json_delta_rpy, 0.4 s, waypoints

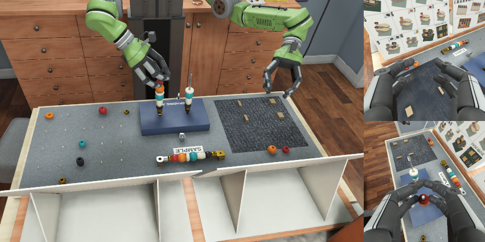R 522 -41 204, 24 67 -71, 94 -34 0, 0, tips 18 -8 146, 18 5 146, -18 15 147, -18 -19 146. L 591 327 184, 71 -41 -57, -50 -87 0, 39, tips 18 27 146, 18 -27 147, -18 -27 147, -18 27 147. Base. Camera 1249 -132 757, -69 16 -71, 16 99 6

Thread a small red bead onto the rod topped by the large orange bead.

{"right": {"position": {"x": 0.0, "y": 0.0, "z": -0.3}, "grip": 0.23, "thumb": {"thumb_x": 0.0, "thumb_y": -16.2, "thumb_z": 0.2}, "index": {"index_x": 0.0, "index_y": 18.9, "index_z": -0.1}, "middle": {"middle_x": 0.0, "middle_y": 8.5, "middle_z": 0.1}, "ring": {"ring_x": 0.0, "ring_y": -5.2, "ring_z": 0.0}}, "left": {"position": {"x": 28.0, "y": -4.4, "z": -16.3}, "rotation": {"roll": 3.1, "pitch": 6.1, "yaw": 10.8}, "grip": 0.33, "thumb": {"thumb_x": 0.0, "thumb_y": 1.7, "thumb_z": 0.0}, "index": {"index_x": 0.0, "index_y": -2.0, "index_z": 0.0}, "middle": {"middle_x": 0.0, "middle_y": -2.0, "middle_z": 0.0}, "ring": {"ring_x": 0.0, "ring_y": 2.0, "ring_z": 0.0}}}
